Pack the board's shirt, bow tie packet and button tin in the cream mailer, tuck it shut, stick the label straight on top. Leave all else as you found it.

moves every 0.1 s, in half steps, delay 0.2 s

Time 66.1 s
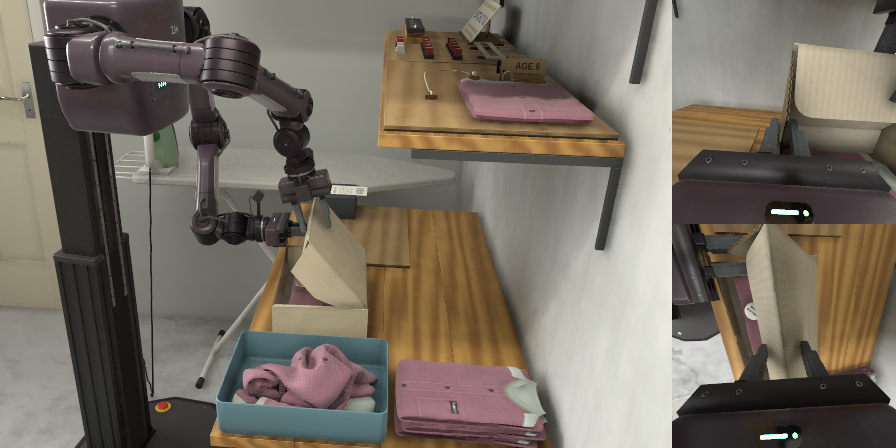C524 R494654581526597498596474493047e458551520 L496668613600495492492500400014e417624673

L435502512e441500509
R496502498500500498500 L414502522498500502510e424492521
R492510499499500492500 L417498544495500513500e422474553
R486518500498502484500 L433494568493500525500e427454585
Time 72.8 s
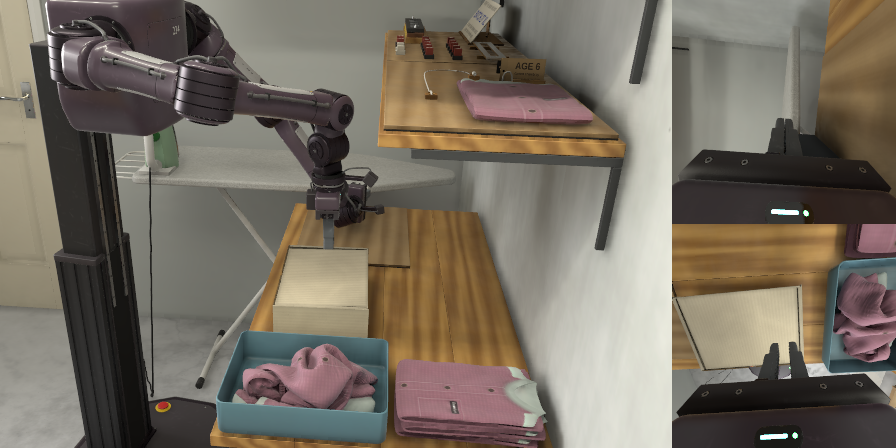C524 R501650553502600500495500400013e450559503 L531682714535505593498600495000e460605673

L494494499
hold
hold
hold
L494490499
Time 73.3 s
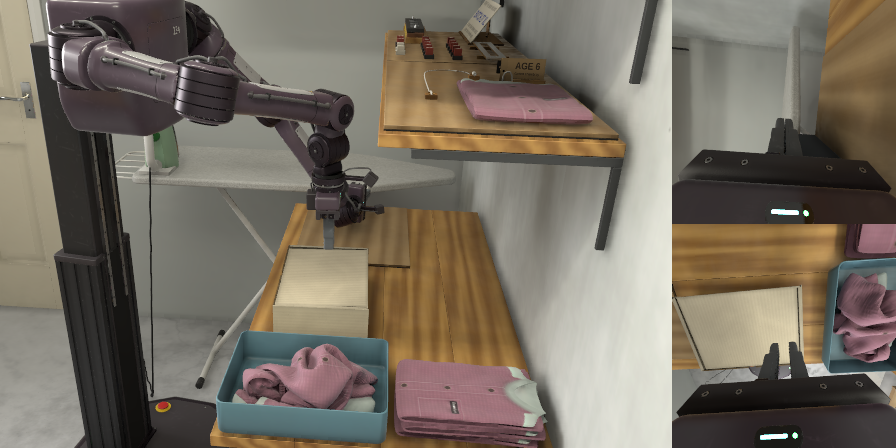C524 R501651553502600500495500400013e450559503 L531682714535505593498600495000e460604674

L496484498
L498468498496500502500
L500452498491502505500
L503444492485506508500
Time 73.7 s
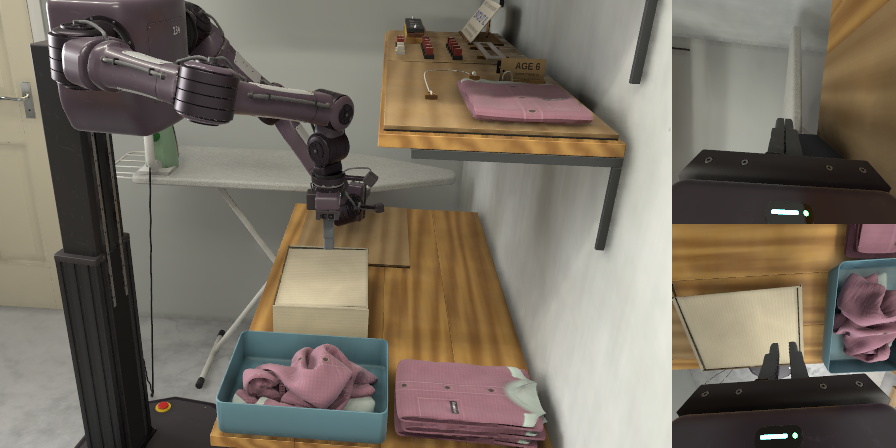C524 R501651553502600500495500400013e450559503 L531678714535507593497600494000e460601679

L504446481479514510500
R498500498 L506460465474528517500
L504476451472538521500
L503488439469546524500e500424548
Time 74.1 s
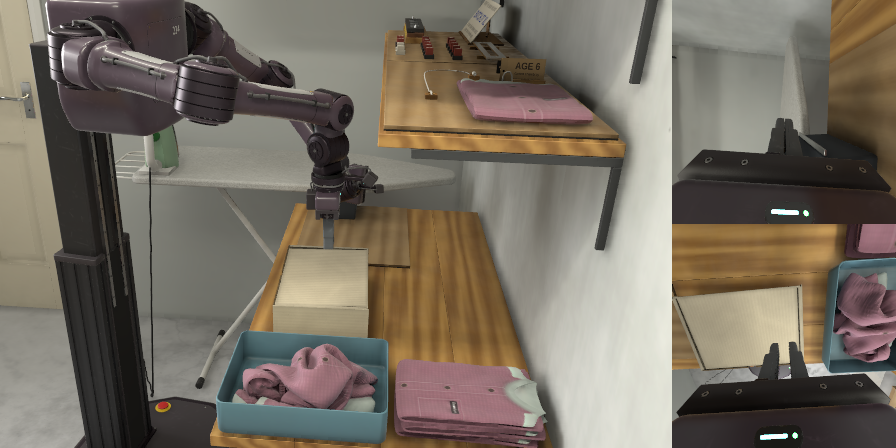C524 R501651553502600500495500400013e450559503 L532669711542521588489598481000e459592693

L502494433467550526500
L498496434467550526500
L496498434467550526500
L496496432465550526500
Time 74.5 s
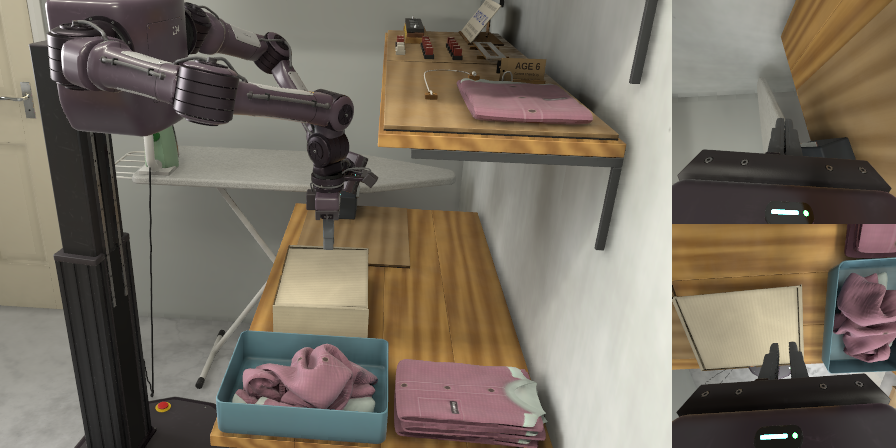C524 R501651553502600500495500400013e450559503 L533667698562550561462587467000e457575706

L496494428465550526500
L493492426467550524500
L489490425468548520500
L482490417475540509500
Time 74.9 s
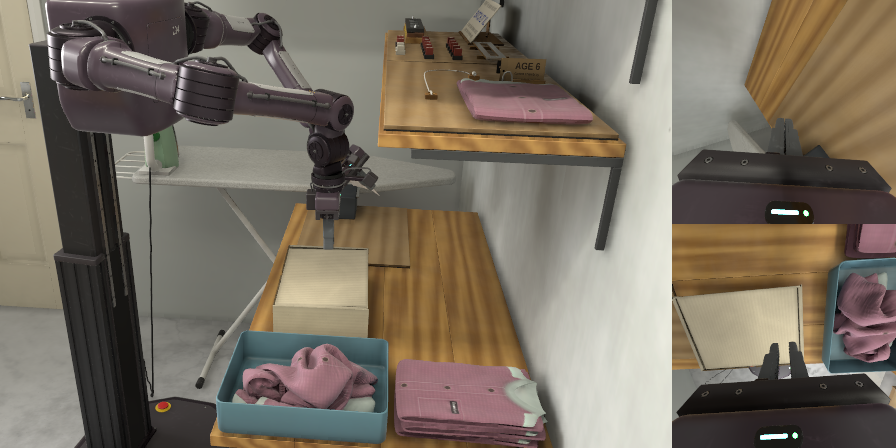C524 R501651553502600500495500400013e450559503 L532666683565573520434567467000e450563715

L471490407484532498500
L460490396490520483500
L455490390495512472500e524520483
L457492410497506474500
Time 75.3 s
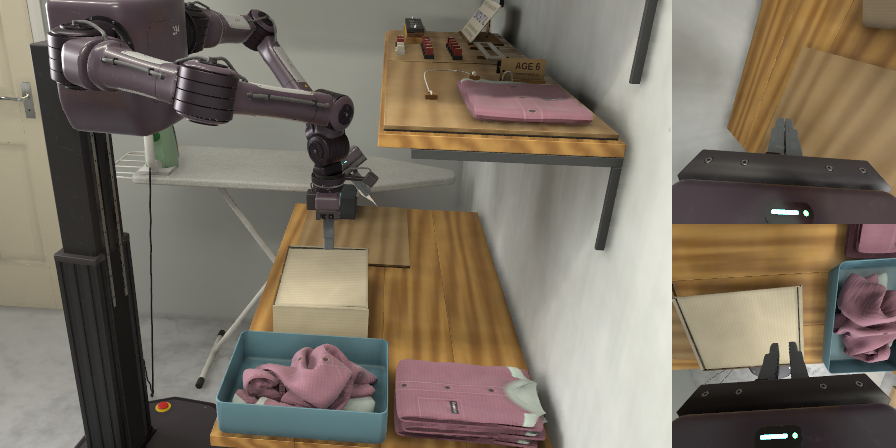C524 R501651553502600500495500400013e450559503 L528664664564576489424560477000e446561718

L468492431498504480500
L473494441500504484500
L473494443500504484500e521538475
L473494441498504482500
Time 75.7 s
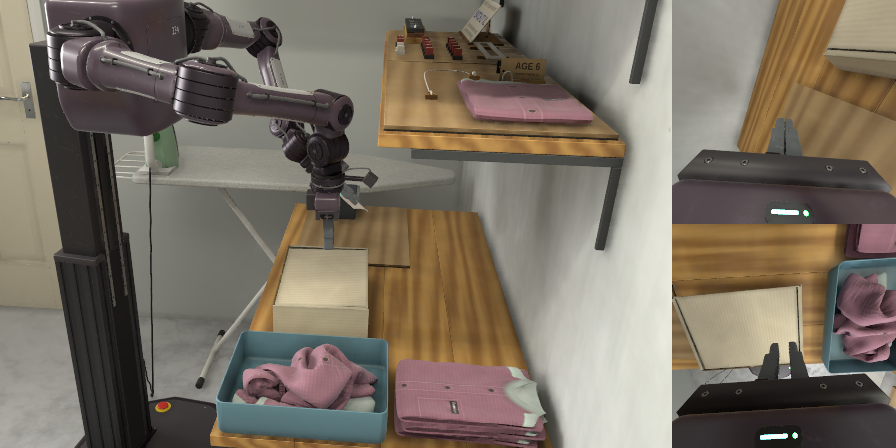C524 R501651553502600500495500400013e450559503 L520663645575564484434572479000e450566714

L471494441498504482500
L471492441498504482500e521554459
L473492441498502482500e517558458
L473492441500502482500
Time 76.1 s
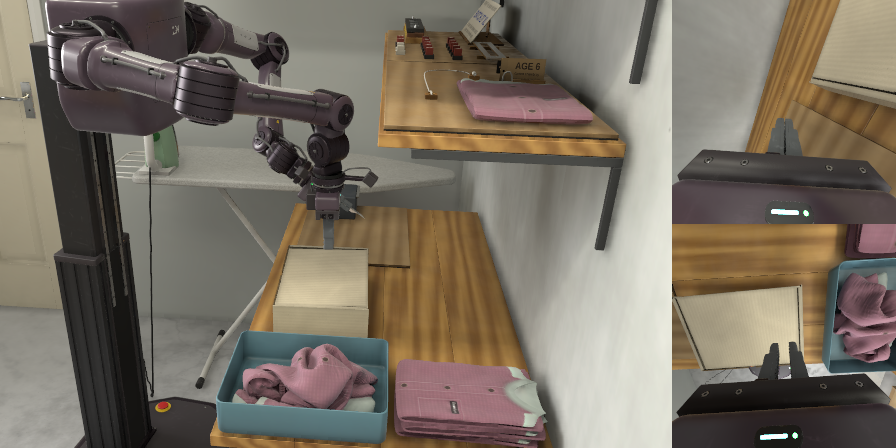C524 R501651553502600500495500400013e450559503 L514662632582554482443580480000e455574708

L473492441500504482500
L471492441498504482500e502560449
L471492437498504482500e482572452
L460492416499506476500e463594438
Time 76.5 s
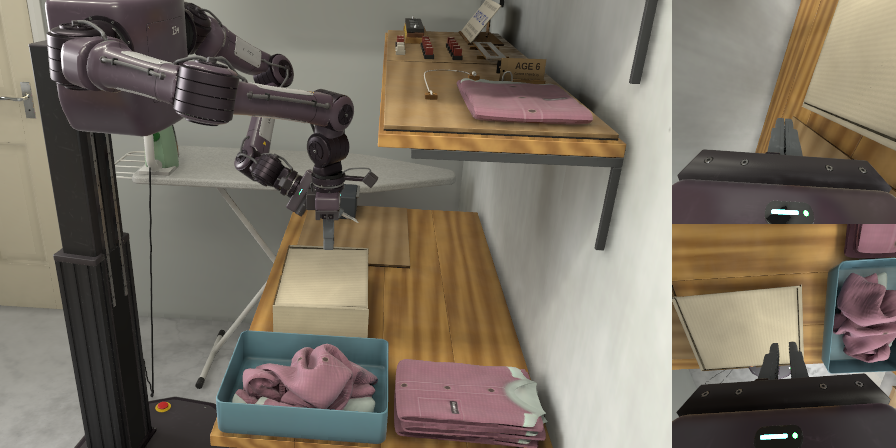C524 R501651553502600500495500400013e450559503 L509661619588543479453586481000e459587697

L449488393499506470500e440610420
L444488384498506468500e420608415
L447490387498506468500e410590416
L456494394499506470500e416568415
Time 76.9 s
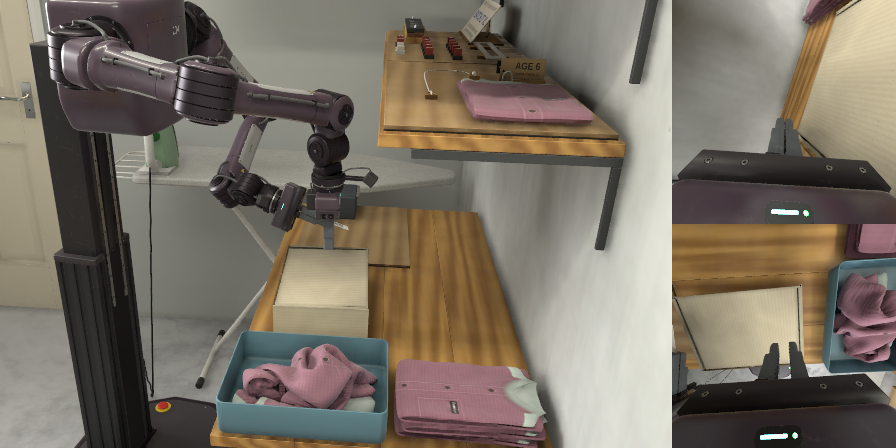C524 R501651553502600500495500400013e450559503 L499659596594523474472594481000e446613679

L468502401499506476500e426548416
L482508412498506482500e436534419
L489512425498504486500e447522426
L494510444499502492500e461512442
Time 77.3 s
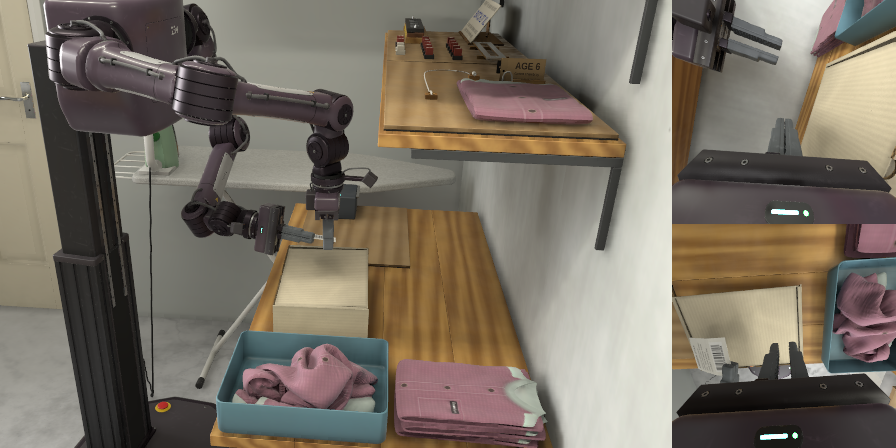C524 R501651552503600500495500400013e450559503 L492659576595506471488598482000e432623664

L496506464500502496500e474506463
L496502484e486502484
hold
hold
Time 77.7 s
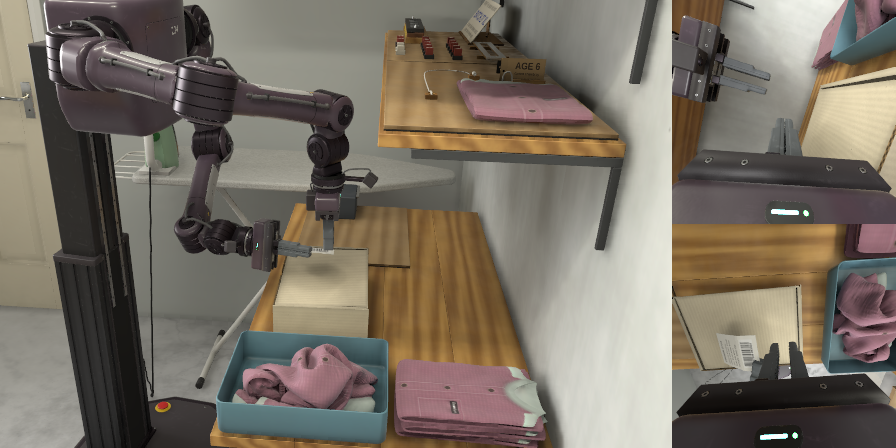C524 R501651552502600500495500400013e450559503 L491661565595501469493598481000e422627651

hold
hold
hold
L500500502
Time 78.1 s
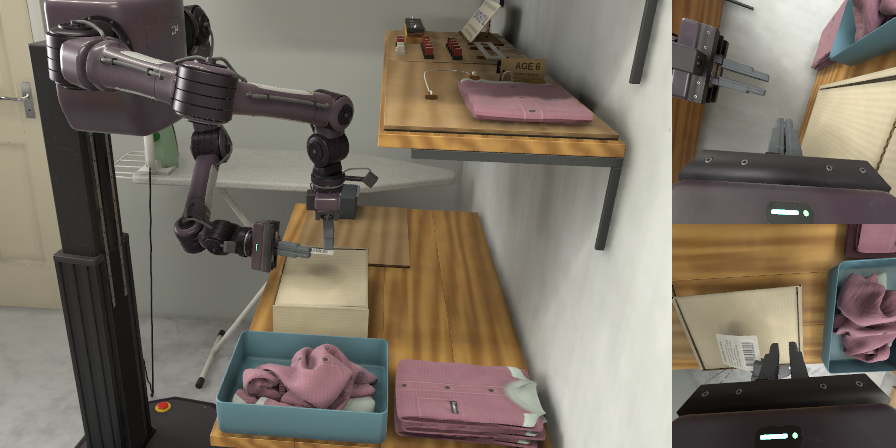C524 R501651552502600500495500400013e450559503 L491661565595501469493598481000e422627651

L502500504
L502500504500500498500
hold
hold
R493500513 L498506502
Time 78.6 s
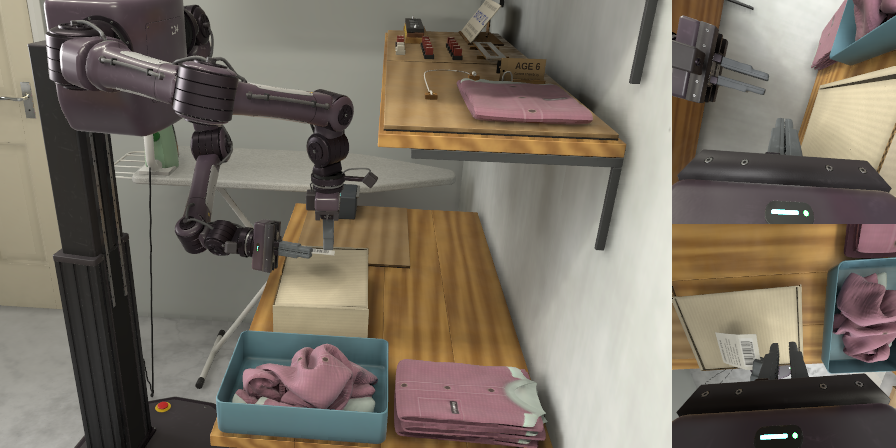C524 R501651552502600500495500400013e450559503 L492661565595500469494598481000e422626651

R489500529 L496516502e487502491
R484502550 L496530502e476504485
R480506567 L496540502e471502475
R477510577 L498542500e472500469
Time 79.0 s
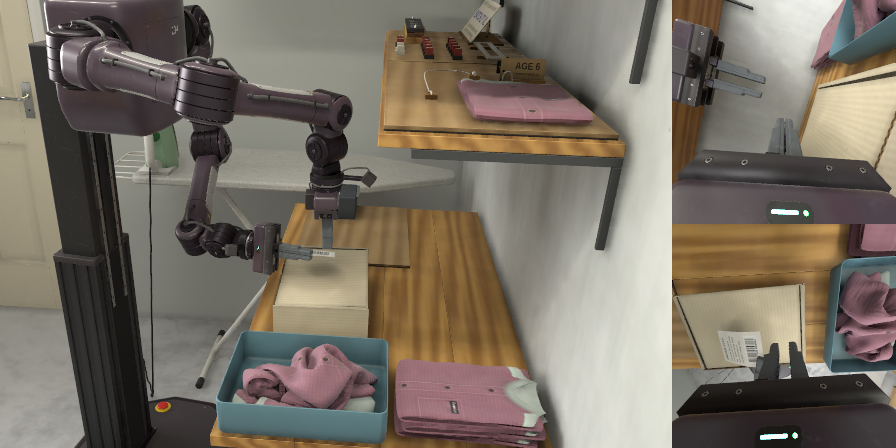C524 R500651555503600500495500400013e450559505 L492663565595500469494598481000e421627650

R479512577 L498540496
R484524568 L497532494
R489536558 L497526494
R493550543 L498518496
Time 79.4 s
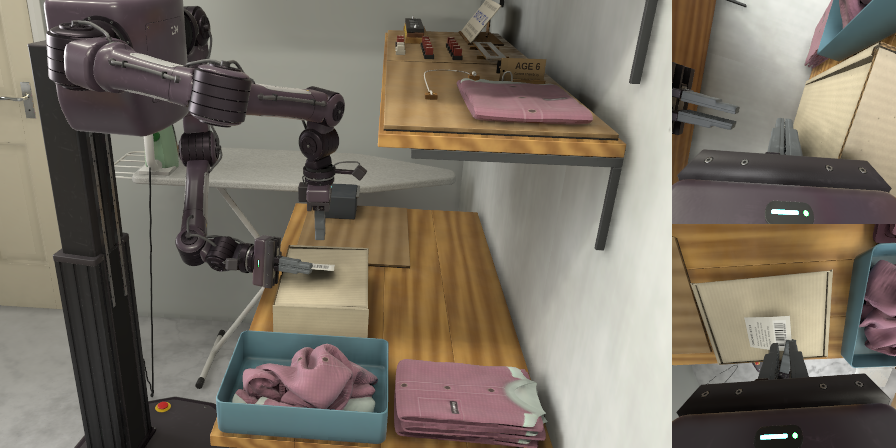C524 R496653571502600500495500400013e454562513 L491672565595500469494598481000e415627644

R496558531 L498510496
R498560520 L498504498
R497558512e501524528
R499552506
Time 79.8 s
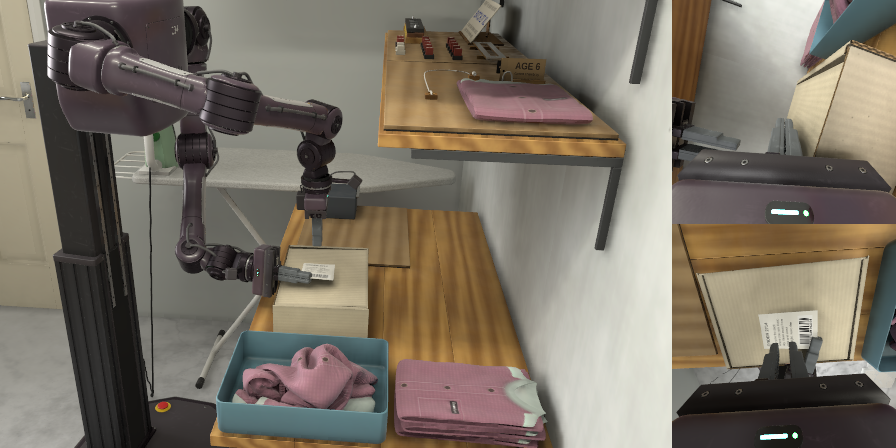C524 R495664581502600500495500400013e456569523 L491676564595500469494598481000e414626638

R498546502
R496534500
R498520500 L498498500500500500512
R498512500 L498494502
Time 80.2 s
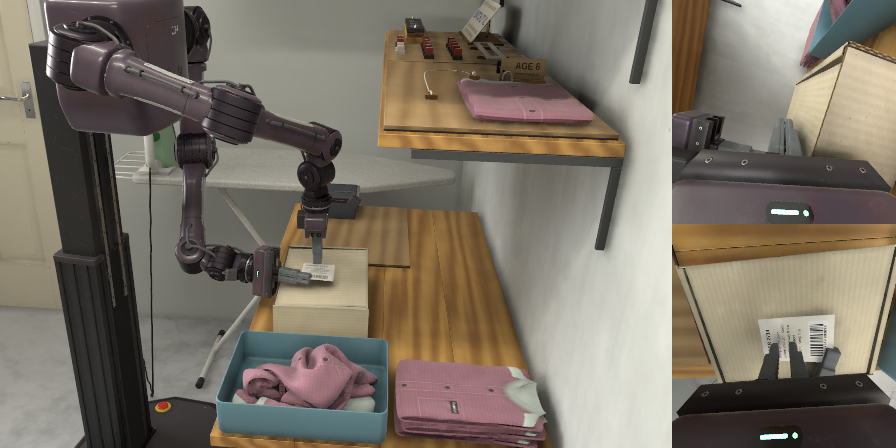C524 R495676582502600500495500400013e456574528 L491677564595500469494598481000e414626638

R498508500 L498490502
R498510500
R498514500
R498512500
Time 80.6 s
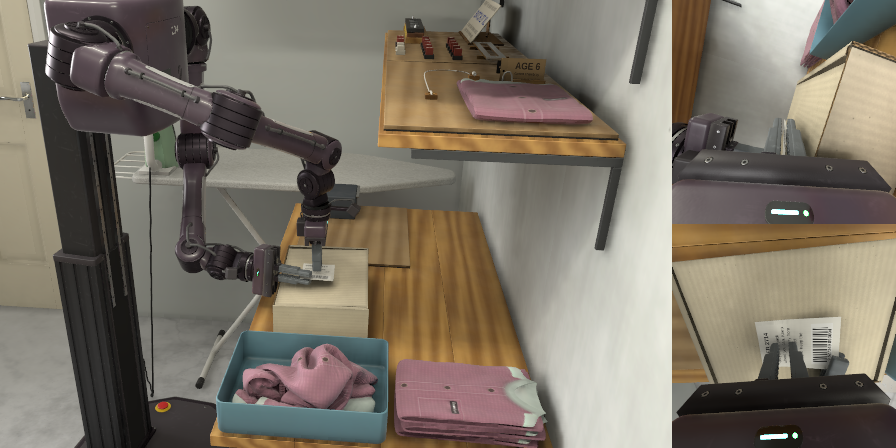C524 R495680582502600500495500400013e455577529 L491676564595500469494598481012e414626639

R498508500 L498498500500500500503
L500498500
L498498502
L492498503
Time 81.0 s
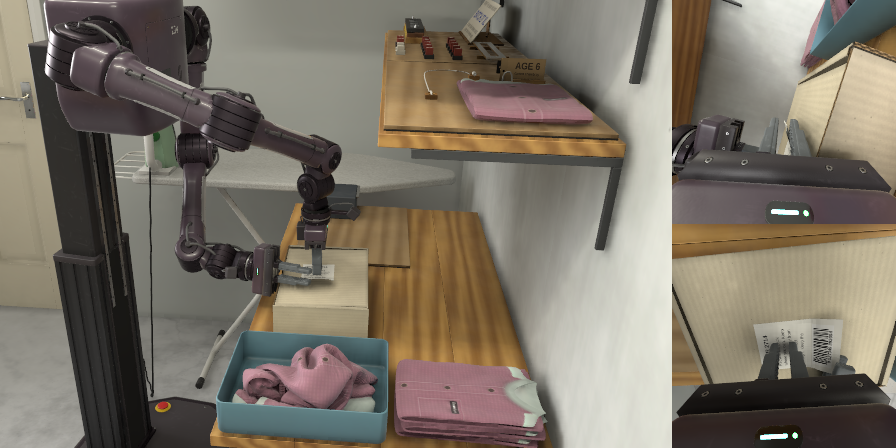C524 R495682582502600500495500400014e455578529 L491676564595500469494598481015e414626639

L485498506
L473496511
R498502500 L462494519e473504527
R498494500 L459492531e465504542
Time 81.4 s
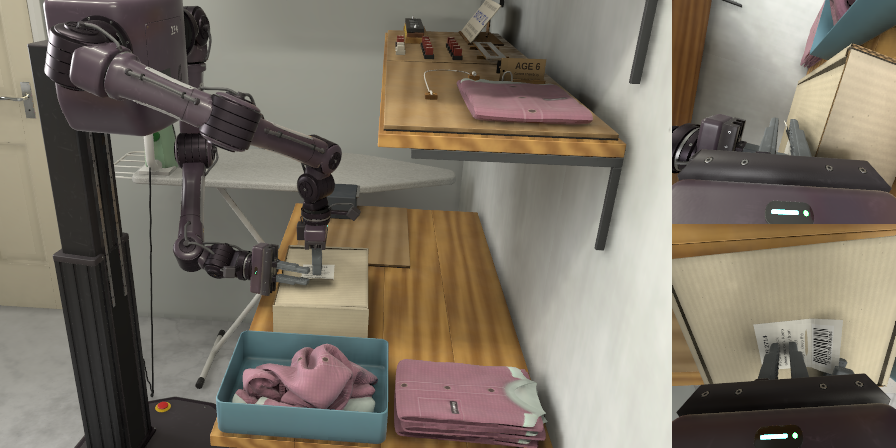C524 R495682582502600500495500400014e455578529 L489675565595500469494598481015e413627641

R498486500500500500540 L459490547500500500508e464504557
R498484498500500500540 L463486565e474500573
R497492494500500500540 L467482580500500498536e478494585
R497496490500500500540 L476480587e482488591
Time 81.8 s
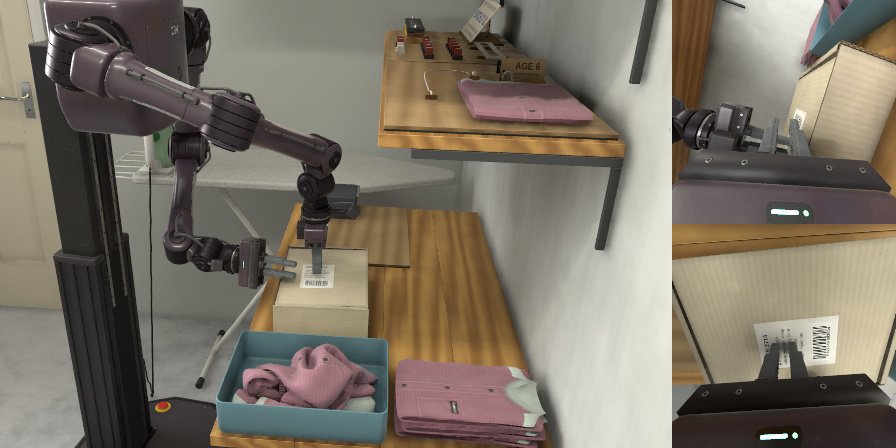C524 R495680582502600500495500400013e455577528 L480674573595501469493598481015e405627654

R496496486500500500540 L482476591500500500535e484482590
R498496486500500500540 L490474586e490478584
R499498490500500500536 L495474575e498476573
L496480555
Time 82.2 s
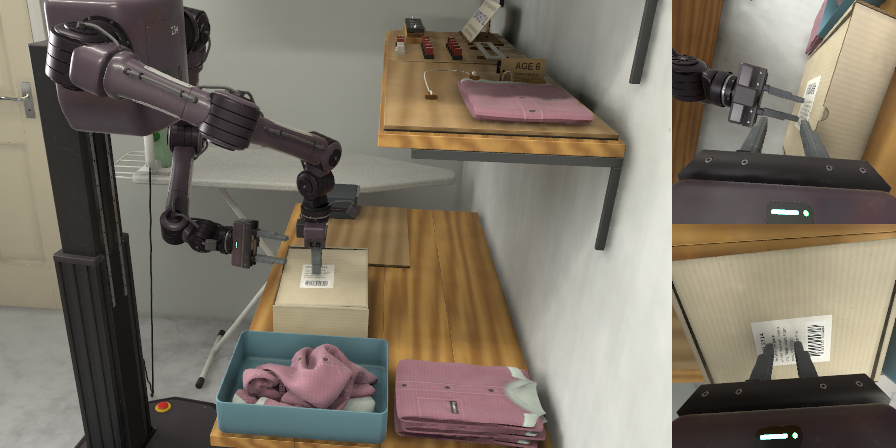C524 R495680580502600500495500400036e455576526 L476670590595501469493598482054e402625670

L498488534
L498492516
L498496504
hold
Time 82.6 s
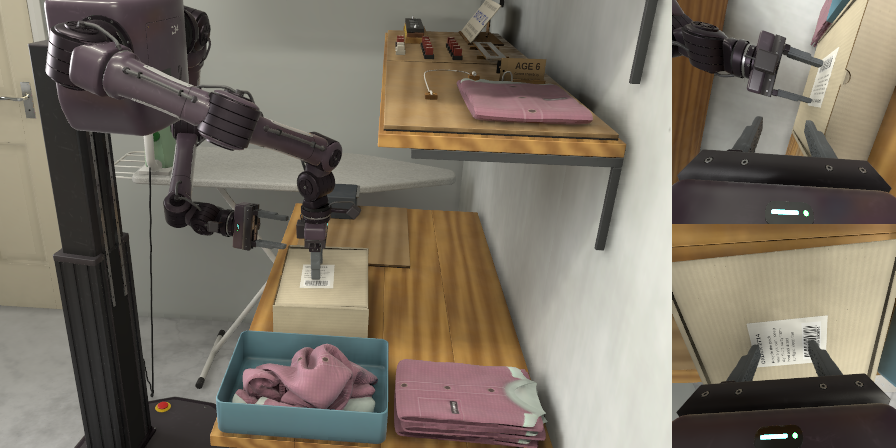C524 R495679579502600500495500400072e455576526 L475666603595501469493598482060e402620682

L498500498
hold
hold
hold
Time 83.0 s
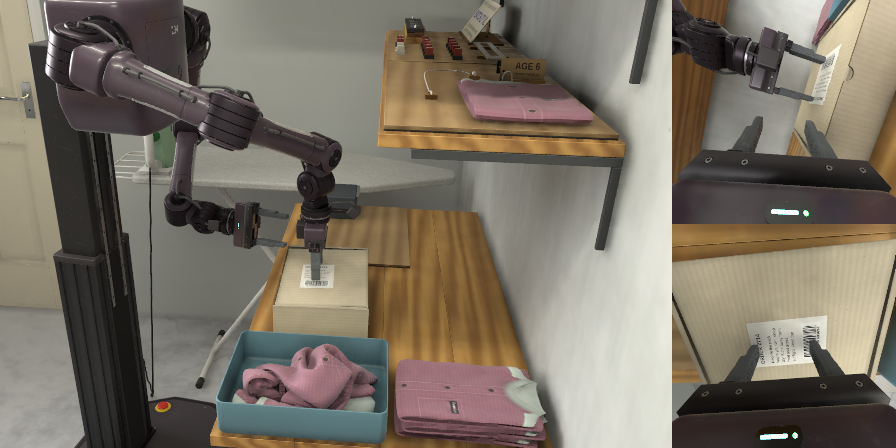C524 R495679579502600500495500400072e455576526 L475665603595501469493598481060e402620683

hold
L498500498
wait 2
R498502498 L498498498
R498504498
R498508498
R498512498
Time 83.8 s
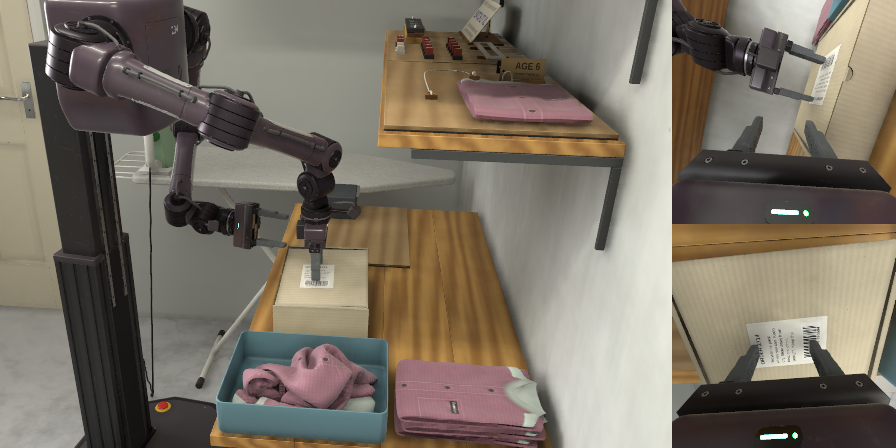C524 R495680579502600500495500400072e455576526 L475665603595501469493598481060e402620683

R496510500
R496506500
hold
hold
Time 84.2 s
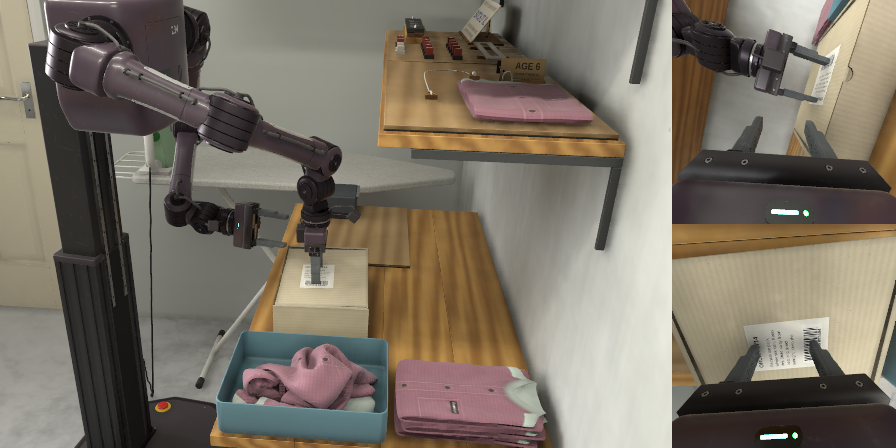C524 R495682579502600500495500400072e455577526 L475665603595501469493598481060e402620683

hold
R496492500
R496478498
R495456493
R490440481e502464468
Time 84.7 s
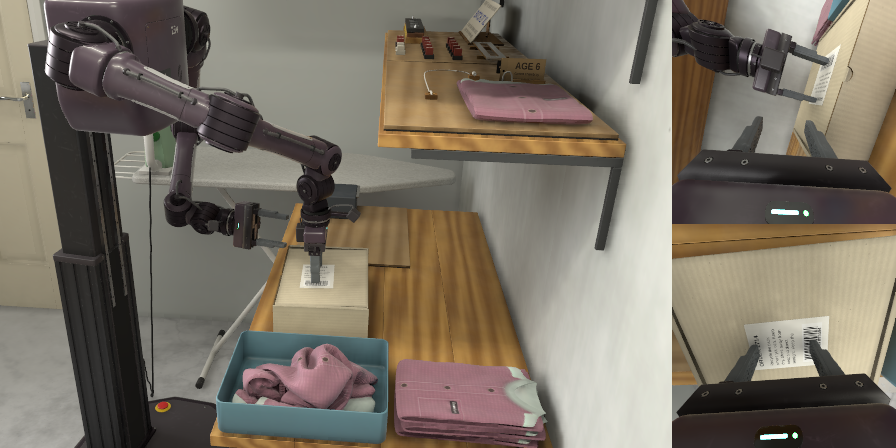C524 R495681579502600500495500400072e455577526 L475665603595501469493598481060e402620683

R482430464
R472428449 L496500498
R469432441
R471438443
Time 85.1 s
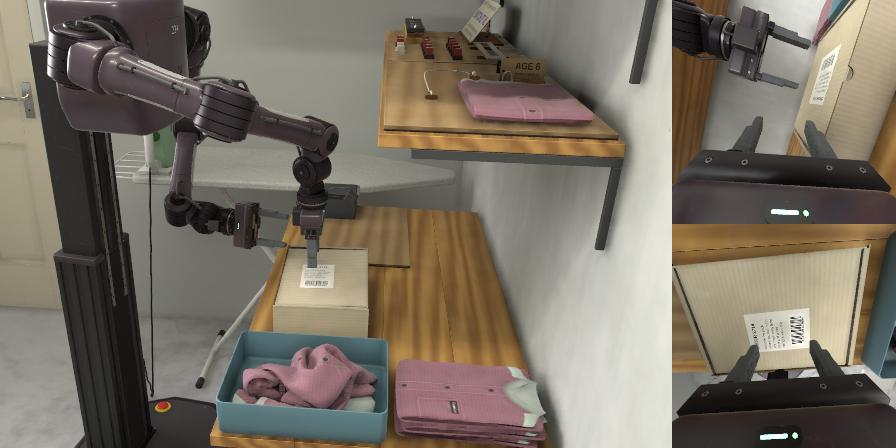C524 R492668573502600500495500400072e455570518 L475665603595501469493598481060e402620683

R477454456
R485472474
R491488489
hold
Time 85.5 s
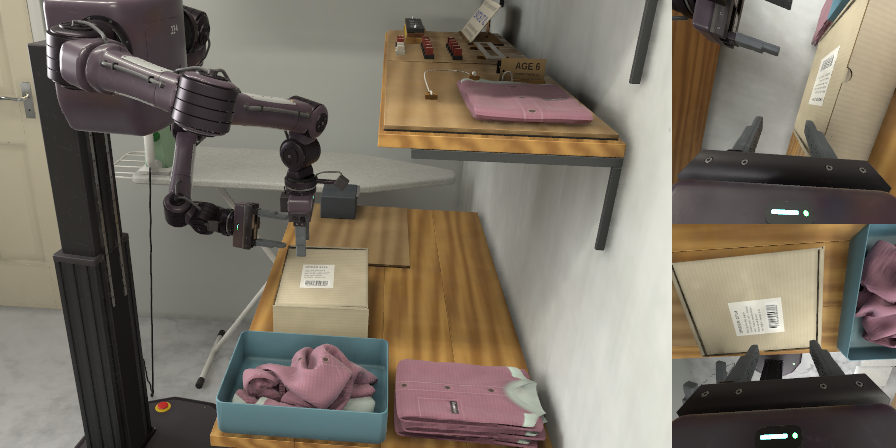C524 R487656562502600500495500400072e450563504 L475665603595501469493598482060e401620682

R498498500
hold
hold
hold
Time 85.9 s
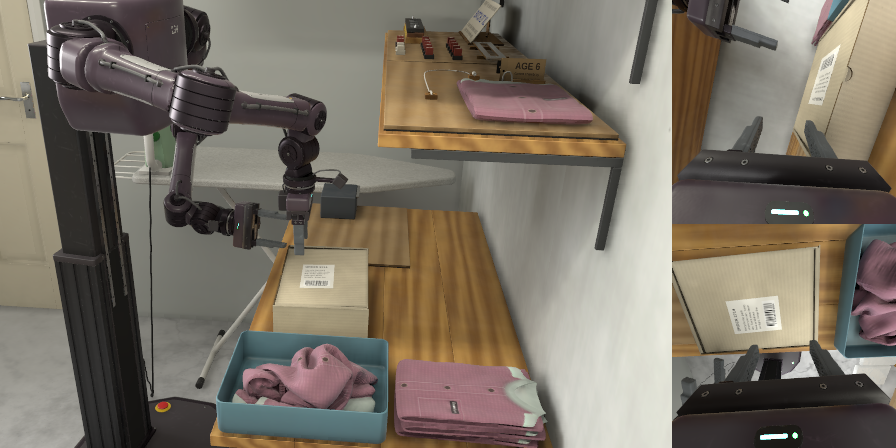C524 R486655562502600500495500400072e449563502 L475666603595501469493598481060e402620682

hold
hold
hold
hold
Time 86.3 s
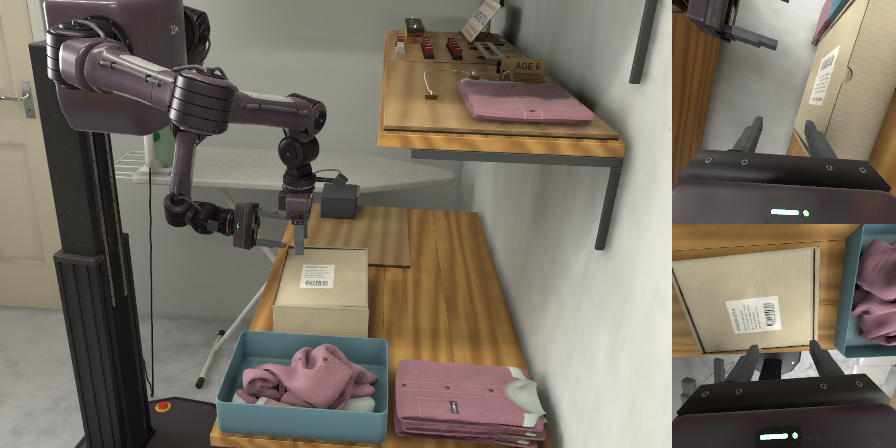C524 R486655562502600500495500400072e449563502 L475665603595501469493598482060e402620682

hold
hold
hold
hold
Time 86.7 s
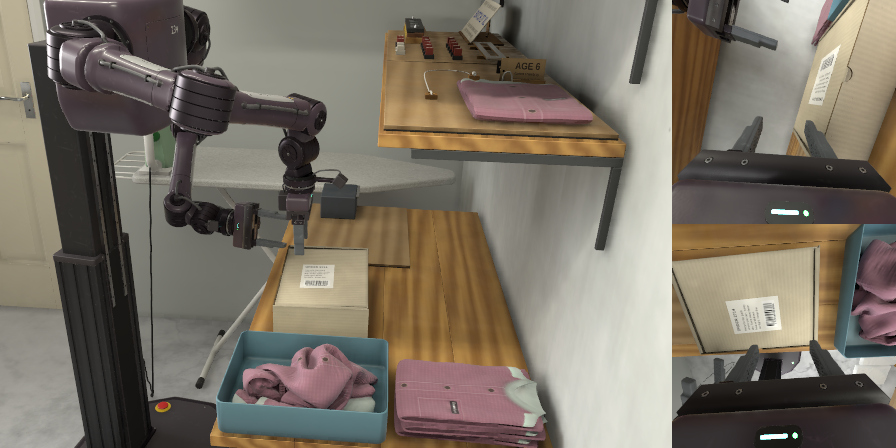C524 R486655562502600500495500400072e449563502 L475665603595501469493598481060e401620682

done
